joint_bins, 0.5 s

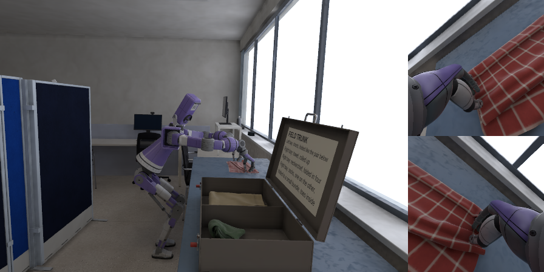R joints 121 37 -90 72 71 -62 36, 686 -196 17, -12 -1 -99, 99 7 -13, 16, tips 15 31 124, 21 62 125, 4 62 125, -12 63 121. L joints 113 36 -77 88 57 -79 56, 634 137 26, -14 -1 -99, -99 -6 14, 20, tips 15 -30 124, 21 -64 125, 4 -64 125, -12 -64 122. Torso joints 289. Base. Camera 307 -2293 543, 1 99 -12, 100 -1 3

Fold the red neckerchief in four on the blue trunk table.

128 128 128 128 128 128 128 42 128 128 128 128 128 128 128 128 128 128 128 128 125 135 128 145 119 128 138 87 128 130 128 128 126 128 128 126 128 128 126 128 128 128 128 128
